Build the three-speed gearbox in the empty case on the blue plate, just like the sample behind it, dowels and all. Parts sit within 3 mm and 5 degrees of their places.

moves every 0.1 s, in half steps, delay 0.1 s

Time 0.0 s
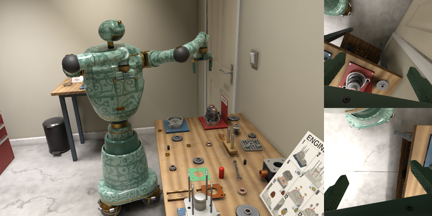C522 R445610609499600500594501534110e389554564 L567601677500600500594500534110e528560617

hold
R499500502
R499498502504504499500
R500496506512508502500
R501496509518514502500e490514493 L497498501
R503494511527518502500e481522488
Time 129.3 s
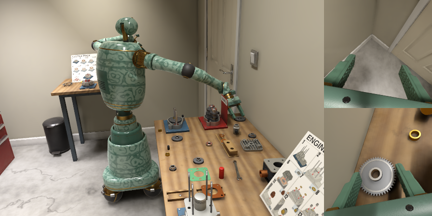C522 R616664618533571438412500453056e539588634 L453593865557571542559500420079e352567830

R500498500500500500460
R500500500
hold
hold
hold
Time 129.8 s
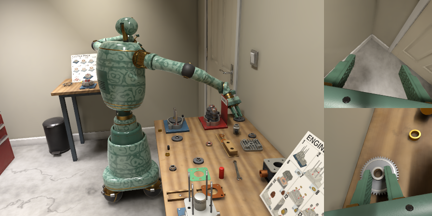C522 R616664618533571438412500453023e539588634 L453593865557571542559500420079e352567830

hold
hold
hold
R498502499500500500510
R498502499500500500508
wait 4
R501498496
R502498492
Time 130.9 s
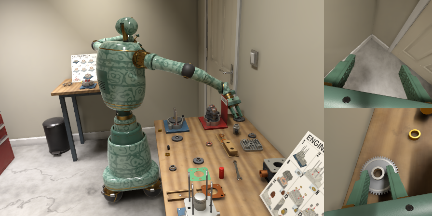C522 R616665618533571438412500453031e539588634 L453593865557571542559500420079e352567830

R500498492
R499498496501500498500
hold
hold
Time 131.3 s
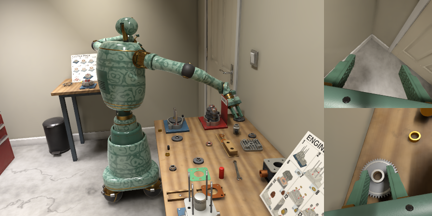C522 R616664617533571438412500453031e538588634 L453593865557571542559500419079e352567830

hold
R500498500500500500469
hold
hold
hold
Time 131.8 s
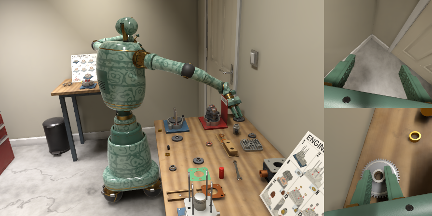C522 R616664617533571438412501453023e538588634 L453593865557571542559500420079e352567830

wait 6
R498472499
R495444503
R493424508
R493416517
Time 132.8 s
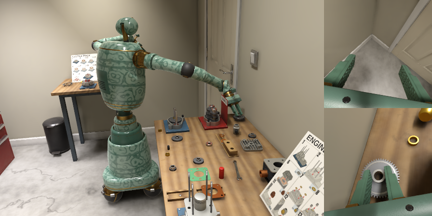C522 R616659617533571438412501453023e537585631 L453593865556571542559500419079e352567830

R489418528
R484422537
R477428545
R476434551
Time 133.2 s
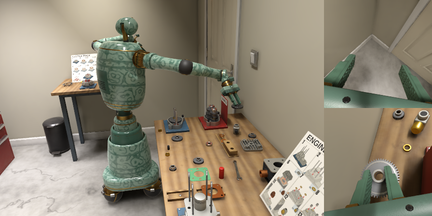C522 R613642623533571438412501453023e534580625 L453593865556571542559500420079e352567830

R481444542498500499500e499482497
R485452535498498499500
R484450537500488500500
R479444548500478500500
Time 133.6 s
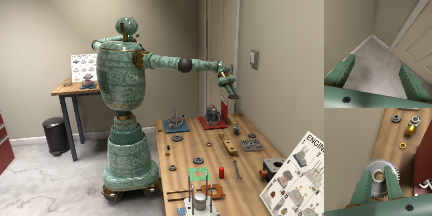C522 R609631632534571438412501453023e533577624 L453593865556571542559500420079e352567830

R473438561500470500500
R469438572500466500500
R467438578500464500500
R464440581500462500500
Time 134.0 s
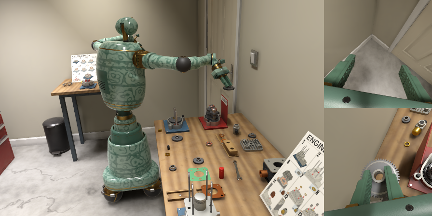C522 R604619644546571446423501436023e530575620 L453593865556571542559500420079e352567830

R464440583500462500500
R464440583500464500500
R464440583500464500500
R464442583498462499500
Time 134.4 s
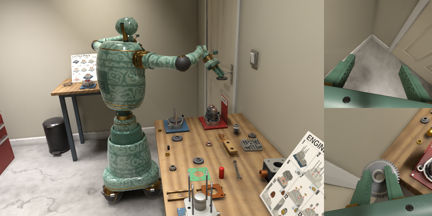C522 R596606661558571461443501418023e530573620 L453593865556571542559500420079e352567830

R464440583500462500500
R463440585500462500500
R461442584500464500500e518476524
R462446582500464500500e519472527
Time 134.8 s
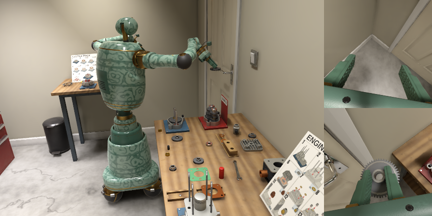C522 R588594678567571477468500405023e532570623 L453593865556571542559500420079e352567830

R466452567500468500500
R476464551500476500500
R487480529500488500500
R495492511
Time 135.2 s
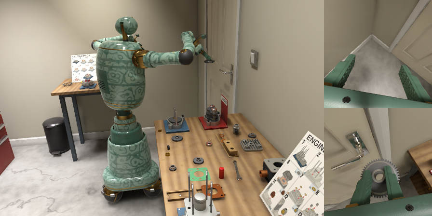C522 R582585693570571493489500401023e536566628 L453593865557571542559500420079e352566830

hold
hold
hold
B496496496
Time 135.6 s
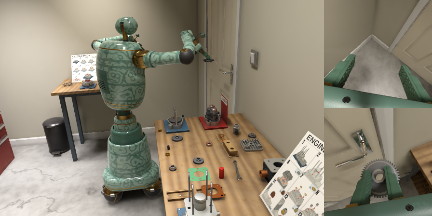C522 R581584694570571494491500400023e536565629 L453593865557571542559500419079e352566830

B489489488
B480482480
B473476473
B468472468
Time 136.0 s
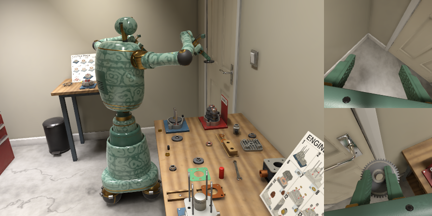C522 R579584680569571491487500401023e533565619 L458593856558571539556500417079e355566826

B466469465
B465468464
B466470465
B468472468
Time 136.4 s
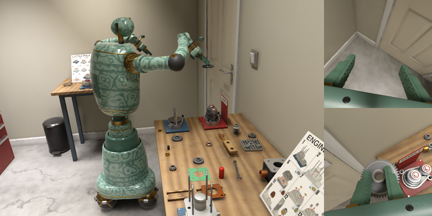C522 R571584644568571484477500403023e519565590 L470593832562571533547500412079e363566814

B474477474
B480482480
B488489488
B496495495
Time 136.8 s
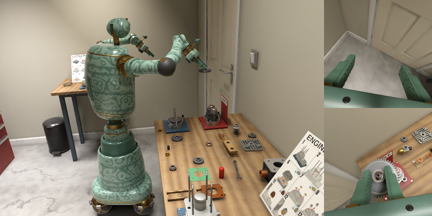C522 R563584619567571479470500405023e506565567 L475593814564571529541500409079e369566803

B498495496
B496489491
B493480485
B490473480
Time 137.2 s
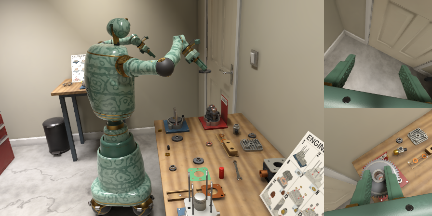C522 R562584614566571477468499405023e504565561 L479594810565571527539500408079e371566800

B487468476
B485463471
B484459468
B482455465
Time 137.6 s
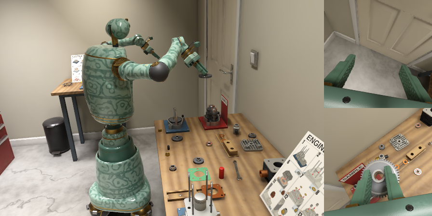C522 R558584586564571472461500408023e497565541 L490593788567571522531500405079e381566788

B481453464
B480452462
B481453463
B482454464
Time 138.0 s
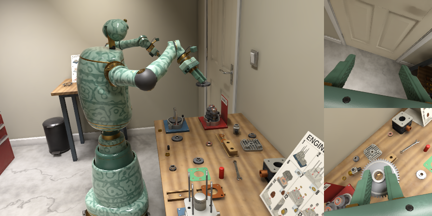C522 R549584548561571466451500413023e483565511 L503593756569571515521500402079e395566769

B482456466
B483459468
B486464472
B488469477
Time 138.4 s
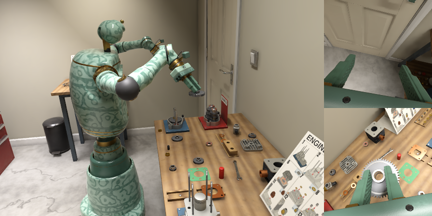C522 R537584515557571460443500418023e468565484 L512593727570571508511500401079e406566749

B490475481
B493482486
B496490492
hold
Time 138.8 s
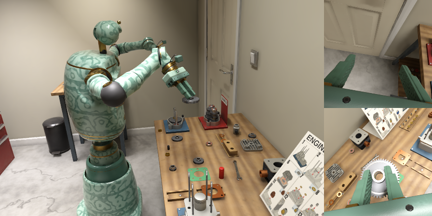C522 R530584498555571457438500421023e457565468 L515593711570571505506500400079e411566738

hold
hold
hold
hold
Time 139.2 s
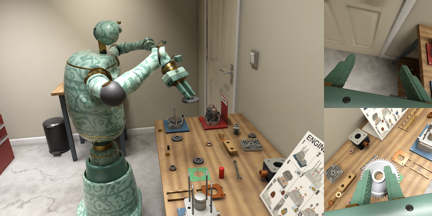C522 R530584498555571457438500421023e456565467 L516593711570571504506500400079e411566737

hold
hold
R495508530500494500500
R491518562500488500500
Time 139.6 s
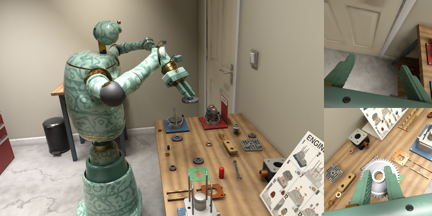C522 R530584498555571457439500421023e456565467 L516593711570571504506500400079e411566737

R488526591498484499500
R486532605500482500500
R486536613500480500500
R484536612500480500500
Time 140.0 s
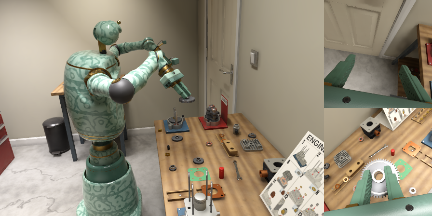C522 R527590518560571464449500414023e464564472 L515593711570571504506500400079e411566737

R484534610500480500500
R484534612500480500500
R486536613502480501500
R484536612503480499500
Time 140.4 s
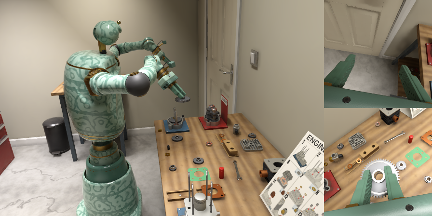C522 R524598541565571472461499408023e478562483 L515593711570571504506500400079e411566737

R484536610501480498500
R484536612500478500500
R484536612500478500500
R484536610500480500500
